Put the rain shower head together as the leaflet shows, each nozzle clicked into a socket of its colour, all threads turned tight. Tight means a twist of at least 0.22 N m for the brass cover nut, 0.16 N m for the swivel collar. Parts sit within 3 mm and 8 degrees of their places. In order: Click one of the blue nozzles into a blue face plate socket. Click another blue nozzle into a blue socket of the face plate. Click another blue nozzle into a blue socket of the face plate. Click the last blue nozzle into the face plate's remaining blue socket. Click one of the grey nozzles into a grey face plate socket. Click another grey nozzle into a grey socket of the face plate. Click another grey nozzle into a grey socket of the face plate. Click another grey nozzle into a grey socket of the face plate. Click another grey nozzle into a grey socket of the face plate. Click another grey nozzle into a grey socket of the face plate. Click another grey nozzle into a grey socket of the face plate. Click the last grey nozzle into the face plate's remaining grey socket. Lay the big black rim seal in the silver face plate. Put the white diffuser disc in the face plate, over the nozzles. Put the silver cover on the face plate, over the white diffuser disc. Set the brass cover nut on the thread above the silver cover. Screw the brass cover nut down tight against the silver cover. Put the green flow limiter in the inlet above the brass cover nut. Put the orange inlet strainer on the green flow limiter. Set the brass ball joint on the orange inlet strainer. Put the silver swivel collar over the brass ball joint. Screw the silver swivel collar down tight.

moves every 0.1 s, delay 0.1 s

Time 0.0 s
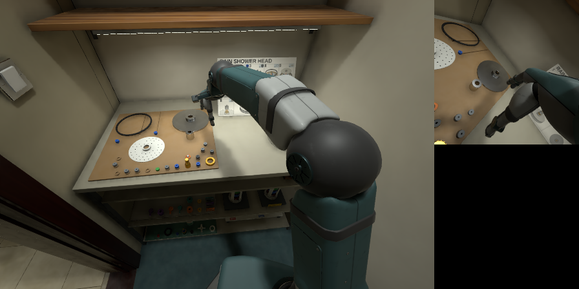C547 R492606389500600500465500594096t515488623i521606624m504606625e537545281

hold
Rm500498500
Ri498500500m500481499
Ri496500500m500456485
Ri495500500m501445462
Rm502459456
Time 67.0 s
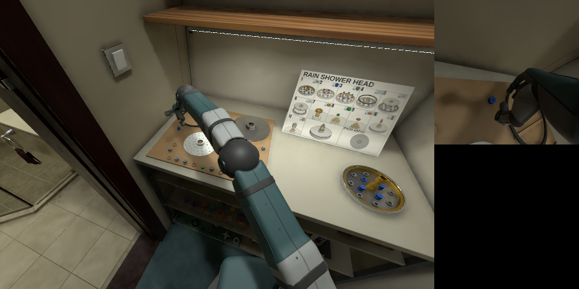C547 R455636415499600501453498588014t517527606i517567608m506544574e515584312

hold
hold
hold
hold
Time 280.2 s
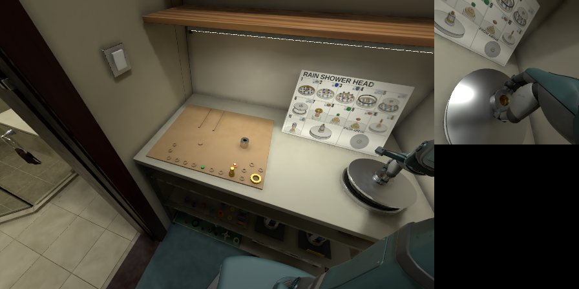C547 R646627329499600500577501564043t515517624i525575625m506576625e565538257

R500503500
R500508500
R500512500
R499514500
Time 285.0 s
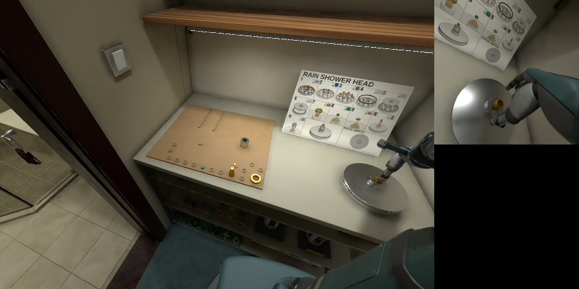C547 R641620330500600500575500566046t515505625i515588625m506543574e561537254

R448506505500490500500t500508500i500492500m500500499
R447506506500489500500t500505500i500496500m501500500
R446506507500489500500t500508500i500491500m500500499
R446506507500488501500t501518498i501482498m500500497
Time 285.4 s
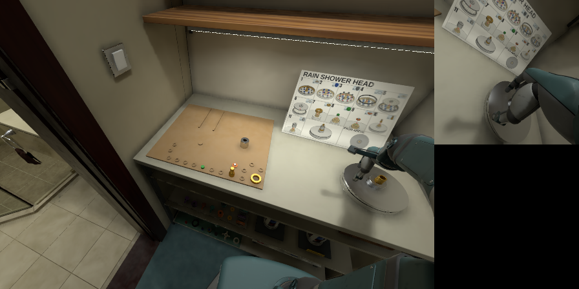C547 R619622332501600500564500577035t515512624i515581625m506543574e552536246

R445506507500488501500t500504500i500495500m499500500
R444506507500487501500t500495500i500507500m500500502
R444506507500486501500m500500502
R445506507500486501500
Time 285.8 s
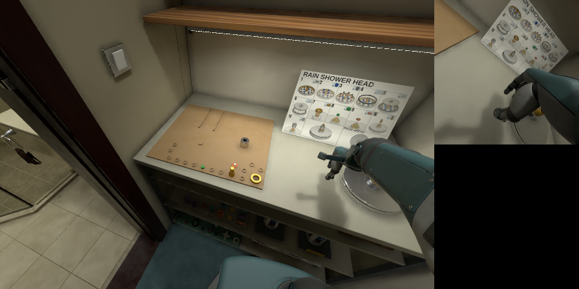C547 R597625334501600500549500587028t515517624i515577625m506543574e546537237

R444506507500485501500
R443506507500484501500
R443506507500484501500
R443506507500484501500
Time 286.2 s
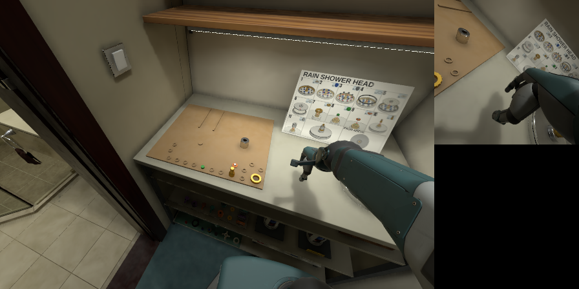C547 R571628336501600500525500597034t515513624i515581625m506543574e547538230

R443506506500484501500
R446506506500484501500
R451505505501486501500
R462506504501490501500
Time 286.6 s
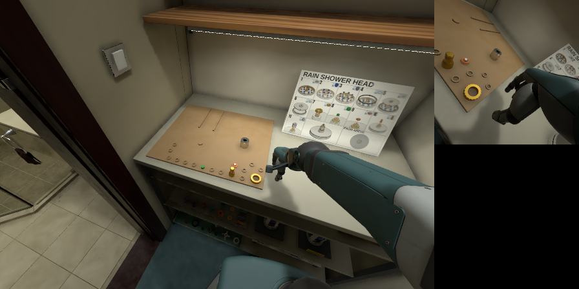C547 R553630338501600500505500600034t515513624i515581625m506543574e550538230

R475507502500494501500
R486506502500497501500
hold
hold
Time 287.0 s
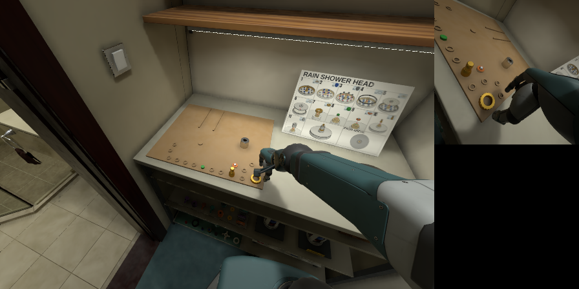C547 R544633339500600500496500600034t515513624i515581625m506543574e551537233

hold
hold
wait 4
R495505499499498500500
R491510499499497500500
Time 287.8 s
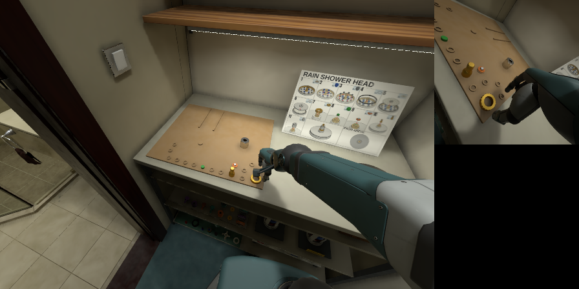C547 R543633339500600501496499600034t515513624i515581625m506543574e551537234

R490516500500497500500
R491519499500497500500
R494518499
R497514499500499500500
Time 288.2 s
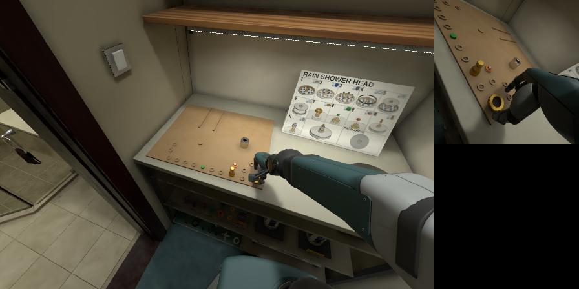C547 R540639338500600500492500600034t515513624i515581625m506543574e552537237

R499507500
R500502500
hold
hold
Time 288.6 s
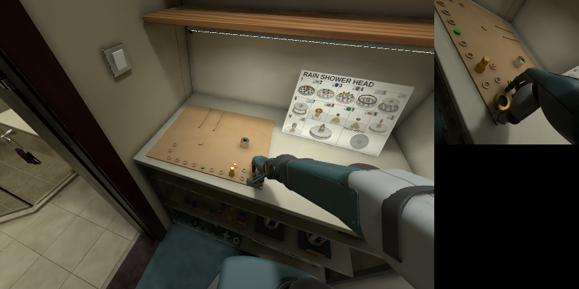C547 R539643338500600500491500600034t515513624i515581625m506543574e551536240

Rt500506500i500495500
hold
Ri500495500
Rt500504500i500496500
Ri500496500
Rt500503500i500496500
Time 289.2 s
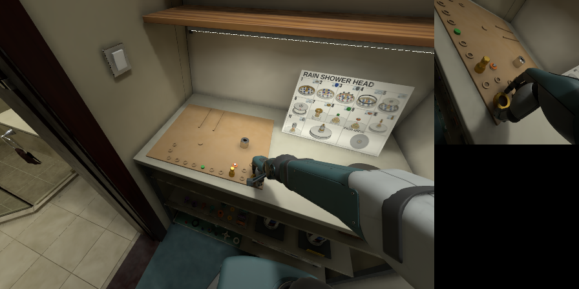C547 R539643338500600500491500600025t516519624i515575625m506543574e551536240

Rt500499500i499500500
Rt500505499i500495499m500500499
Rt500511498i501489498m500500497
Rt501515497i502485497
Rm500500497
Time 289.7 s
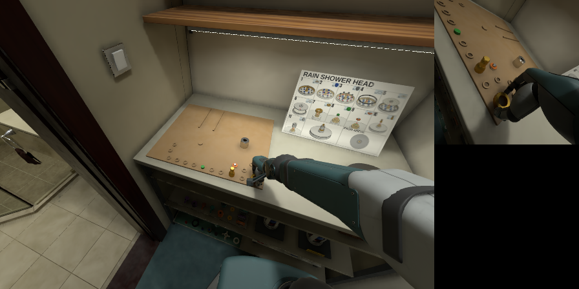C547 R539643338500600500491500600022t515521624i515572625m506543572e551536240

Rt501516497i501485497m500500497
Rm500500497
Rm500500497
Rt501515497i502485497m500500497
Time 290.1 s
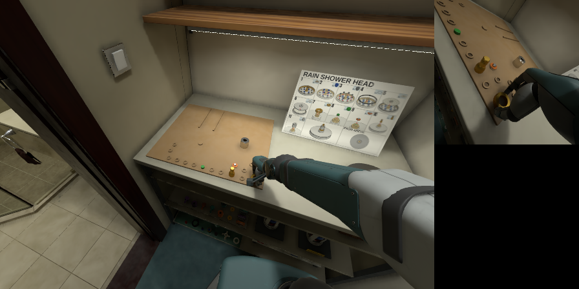C547 R539643338500600500491500600021t515522624i515572625m506543568e551536240

R500499500
R500494500m500500497
R501488500
R507487500500502500500
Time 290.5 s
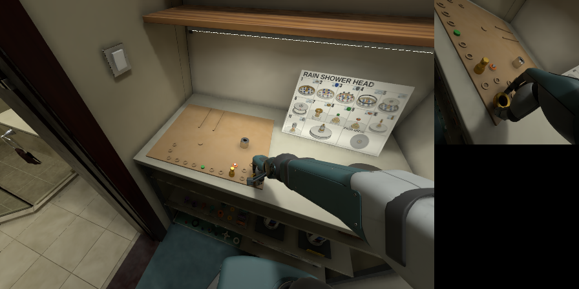C547 R539641338500600500491500600021t515522624i515572625m506543565e551536239

R515490499500505500500m500501498
R530491497500509500500
R544491496500513500500
R552491496500516500500
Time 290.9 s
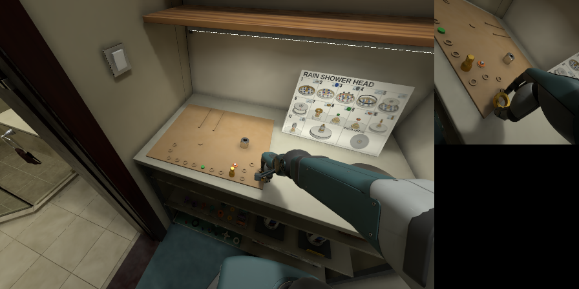C547 R548636338500600500501500600022t515522624i515572625m506544563e551537235

R556491496500517500500
R557491495499517499500
R558491494499516499500
R559491494500516499500
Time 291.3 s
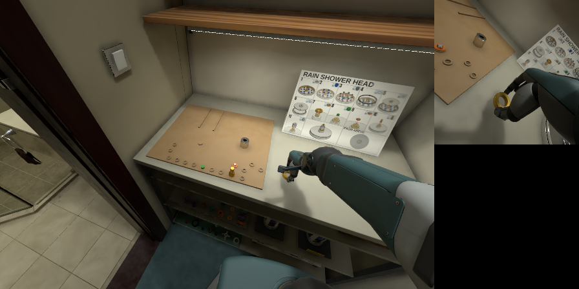C547 R570633336499600500526501597022t515522624i515572625m506544563e548537232

R559490494500516499500
R559490494500515499500
R559491494500515499500
R559491494500514499500
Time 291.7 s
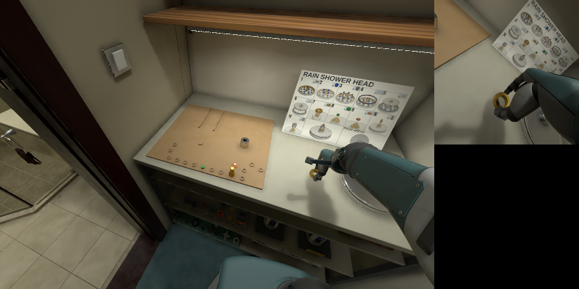C547 R597628334499600500550501587022t515522624i515572625m506544563e547537238

R558491494500513499500
R558491493500513499500
R558492493500512499500
R558492493500511499500
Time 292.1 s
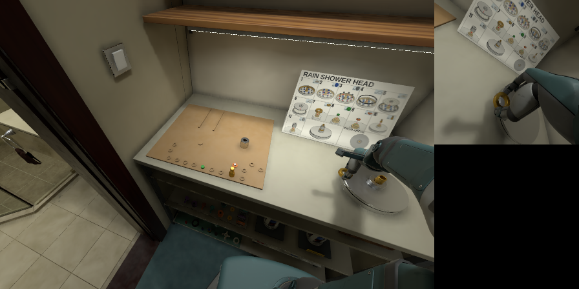C547 R617625333499600500564501577022t515522624i515572625m506544563e550536244

R557493493500511499500
R552494494500509499500
R545495494500507499500
R532499495500505499500
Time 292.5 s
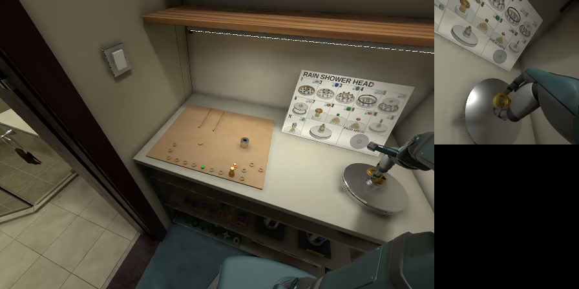C547 R639622331500600500574501567022t515522624i515572625m506544563e559537252

R519503496500503500500
R509503498
hold
R501500499500500499500
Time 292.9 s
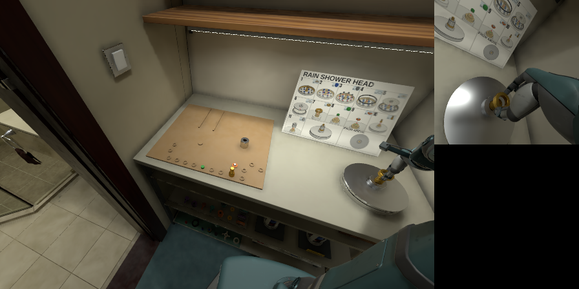C547 R646623330499600499577501564022t515522624i515572625m506544563e564538256

hold
hold
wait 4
R499503500500500500500
R498507501
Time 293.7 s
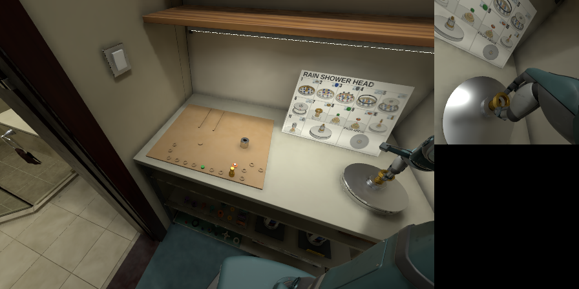C547 R646623330500600500577500564022t515522624i515572625m506544563e564538256

R498509501
R499508500
R500505500
hold
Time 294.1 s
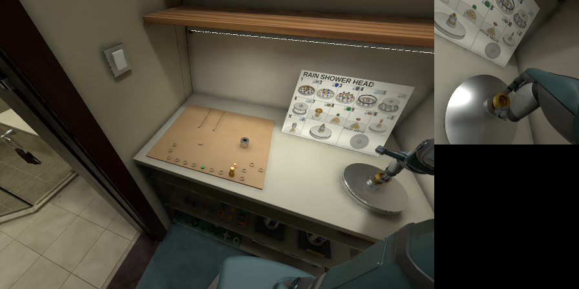C547 R646626330500600500576500564022t515522624i515572625m506544563e564538256

hold
hold
R500502500
R500504500
R500505500
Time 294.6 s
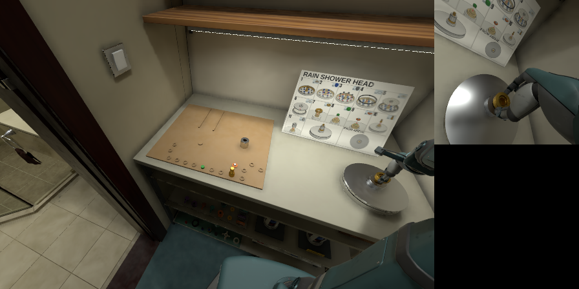C547 R646628330500600500576500564022t515522624i515572625m506544563e565538257

R500505500
hold
hold
hold
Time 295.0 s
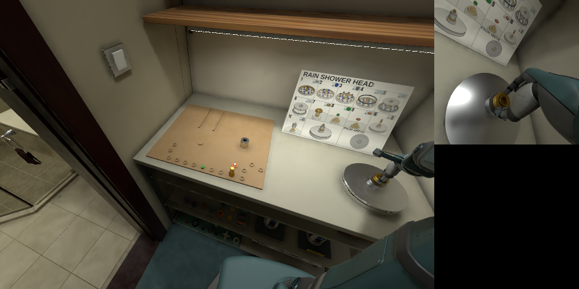C547 R646629330500600500576500564022t515522624i515572625m506544563e565538257

Rt501508499i501492499
Rt500499500i500499500
Rt500498500i500502500
Rt500496500i500504500
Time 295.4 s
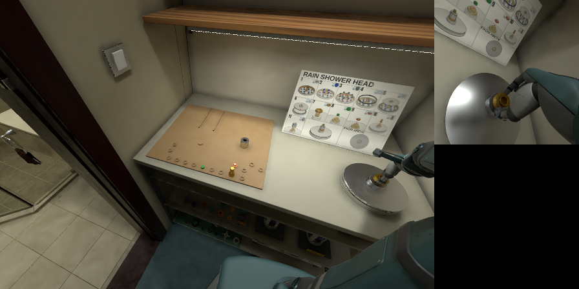C547 R646629330500600500576500564024t515520624i515573626m506544563e565538257

Rt500490500i500510500m500499503
Rt500478500i500522500m500499506
hold
Rm500500506
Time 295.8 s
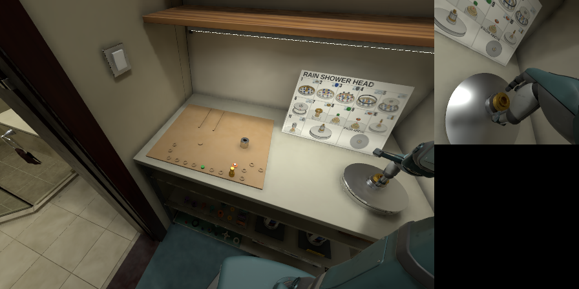C547 R646629330500600500576500564052t514502625i515594626m506543568e565538257

Rm500500506
hold
R498501499
R495503496m500500501
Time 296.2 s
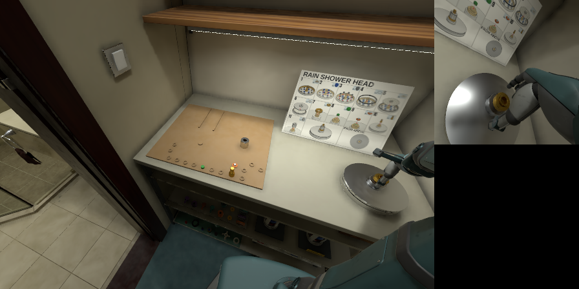C547 R646629330500600500576500564058t514497624i515597626m506543573e565538257

R493503494
R494503495
R495502492501501500500
R497501486500503500500
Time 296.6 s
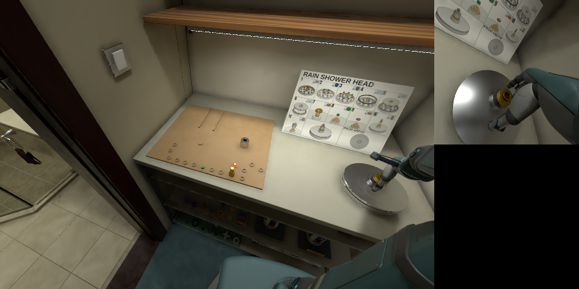C547 R643630327500600500577500564058t515497624i515597626m506543574e564538256

R496500483500503500500
R495500484500502500500
R493500486i501497500
R492500488500501500500i501494501
